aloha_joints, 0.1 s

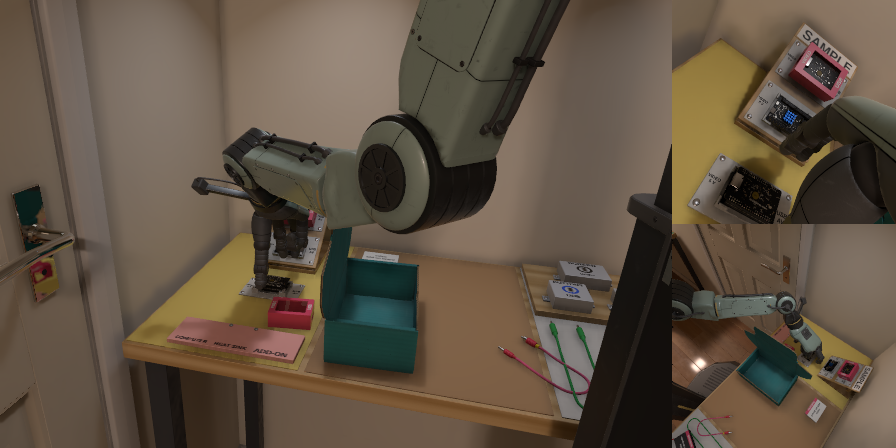R joints 56 12 74 -32 -65 60, 313 -502 64, 0 0 -100, -31 -95 0, 114, tips 20 -11 148, 30 118 151, 8 124 150, -14 48 80. Torso joints 836. Base. Camera 241 318 472, -4 -93 -37, -100 3 4
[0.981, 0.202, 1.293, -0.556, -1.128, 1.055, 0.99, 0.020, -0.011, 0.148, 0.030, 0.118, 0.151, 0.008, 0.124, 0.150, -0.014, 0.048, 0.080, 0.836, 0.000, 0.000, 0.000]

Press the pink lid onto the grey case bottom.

[0.981, 0.101, 1.423, -0.522, -1.113, 0.967, 0.85, 0.020, -0.001, 0.149, 0.031, 0.112, 0.150, 0.008, 0.114, 0.150, -0.014, 0.048, 0.080, 0.836, 0.000, 0.000, 0.001]
